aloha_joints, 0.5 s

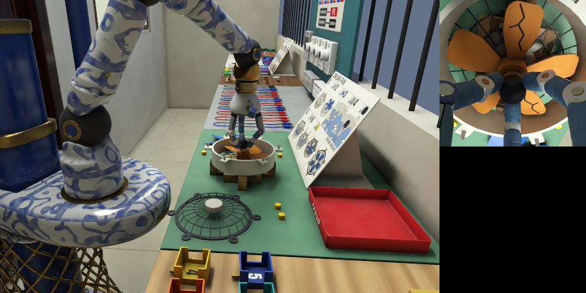R joints -7 23 46 109 -20 56 -117, 356 290 908, -1 0 -100, -100 3 1, 22, tips 0 -19 146, 16 10 146, -17 9 146. Torso joints 454. Base. Camera 613 -569 1256, -33 87 -38, 93 36 1
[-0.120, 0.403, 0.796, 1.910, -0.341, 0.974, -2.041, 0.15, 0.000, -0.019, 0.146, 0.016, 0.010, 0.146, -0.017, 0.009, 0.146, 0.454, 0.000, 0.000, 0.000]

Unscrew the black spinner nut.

[-0.004, 0.461, 0.960, 1.911, -0.444, 1.003, -2.680, 0.19, 0.000, -0.022, 0.146, 0.019, 0.011, 0.147, -0.019, 0.011, 0.146, 0.454, 0.000, 0.000, 0.000]
